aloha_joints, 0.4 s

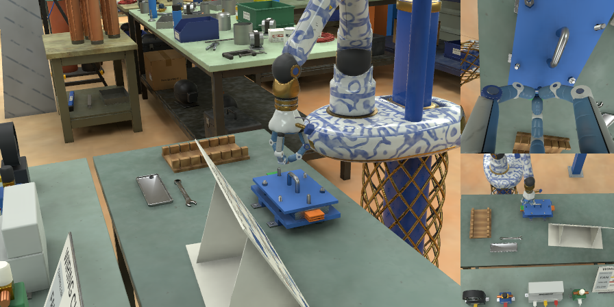R joints -61 28 -31 119 -157 -38 -151, 390 226 106, 2 1 -100, 97 -25 2, 7, tips 0 -12 133, 10 5 133, -10 6 133. Torso joints 593. Base. Camera 969 1516 703, -29 -88 -37, -94 33 -5
[-1.066, 0.483, -0.549, 2.075, -2.746, -0.663, -2.629, 0.05, 0.000, -0.012, 0.133, 0.010, 0.005, 0.133, -0.010, 0.006, 0.133, 0.593, 0.000, 0.000, 0.000]

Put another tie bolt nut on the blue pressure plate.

[-1.088, 0.433, -0.434, 2.156, -2.824, -0.595, -2.856, 0.00, 0.000, -0.008, 0.130, 0.005, 0.002, 0.129, -0.005, 0.003, 0.129, 0.593, 0.000, 0.000, 0.000]
